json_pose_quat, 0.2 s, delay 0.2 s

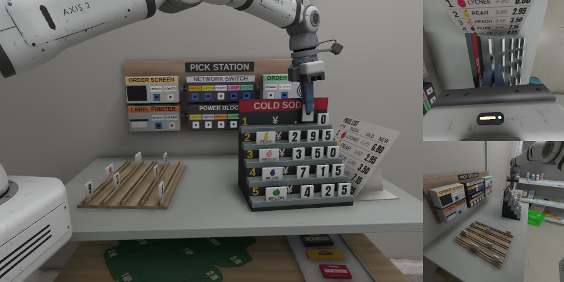R 589 -554 235, 4 -14 -99, -96 -28 0, 4. Camera -226 -404 337, 96 15 -24, 15 -99 -1
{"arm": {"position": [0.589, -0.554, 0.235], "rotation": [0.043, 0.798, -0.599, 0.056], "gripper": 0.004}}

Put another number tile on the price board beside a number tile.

{"arm": {"position": [0.595, -0.558, 0.233], "rotation": [0.043, 0.787, -0.613, 0.059], "gripper": 0.000}}
